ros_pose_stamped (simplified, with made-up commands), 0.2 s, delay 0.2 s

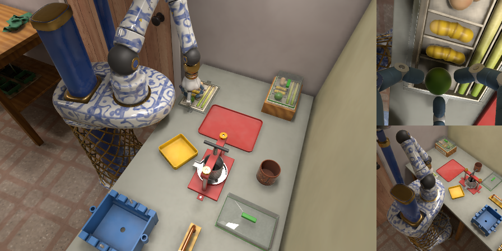R 280 174 27, 0 0 -100, 87 -49 0, 44, tips 0 -30 132, 26 15 133, -26 15 133. Base. Camera 446 -669 882, -13 61 -78, 98 21 0
pose: {position: {x: 0.2795, y: 0.1739, z: 0.0269}, orientation: {x: -0.863, y: -0.506, z: 0.001, w: 0.001}}
gripper: {position: 0.0442}
thumb: {thumb_x: 0.0000, thumb_y: -0.0304, thumb_z: 0.1321}
index: {index_x: 0.0262, index_y: 0.0147, index_z: 0.1328}
middle: {middle_x: -0.0259, middle_y: 0.0147, middle_z: 0.1329}
base: {forward: 0.0000, left: 0.0000, turn_left: 0.000}

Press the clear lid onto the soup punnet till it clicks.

pose: {position: {x: 0.2959, y: 0.1620, z: 0.0950}, orientation: {x: -0.842, y: -0.540, z: 0.000, w: 0.001}}
gripper: {position: 0.0437}
index: {index_x: 0.0262, index_y: 0.0149, index_z: 0.1327}
middle: {middle_x: -0.0259, middle_y: 0.0148, middle_z: 0.1328}
base: {forward: -0.0001, left: 0.0001, turn_left: 0.000}
